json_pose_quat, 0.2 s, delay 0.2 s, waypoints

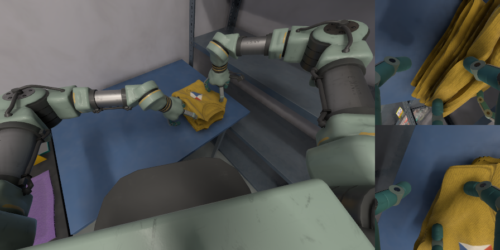R 583 -272 92, 13 -21 -97, -40 88 -24, 80, tips 0 -49 147, 42 24 147, -42 24 147. L 490 -84 67, 26 -51 -82, 95 0 30, 80, tips 0 48 147, 41 -24 147, -42 -24 146. Base. Head -12 54. Camera 98 -15 551, 57 -12 -82, -20 -98 0
{"right": {"position": [0.583, -0.272, 0.092], "rotation": [0.044, -0.211, 0.970, -0.116], "gripper": 0.080, "thumb": [0.000, -0.049, 0.147], "index": [0.042, 0.024, 0.147], "middle": [-0.042, 0.024, 0.147]}, "left": {"position": [0.490, -0.084, 0.067], "rotation": [0.290, 0.702, 0.645, -0.082], "gripper": 0.080, "thumb": [0.000, 0.048, 0.147], "index": [0.041, -0.024, 0.147], "middle": [-0.042, -0.024, 0.146]}, "base": [0.000, 0.000, 0.000], "head": [-0.202, 0.950]}

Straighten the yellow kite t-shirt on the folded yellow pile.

{"right": {"position": [0.580, -0.267, 0.090], "rotation": [0.042, -0.203, 0.971, -0.116], "thumb": [0.000, -0.048, 0.146], "middle": [-0.041, 0.024, 0.147]}, "left": {"position": [0.494, -0.092, 0.064], "rotation": [0.290, 0.692, 0.657, -0.077], "index": [0.042, -0.024, 0.147], "middle": [-0.042, -0.023, 0.147]}, "head": [-0.204, 0.950]}
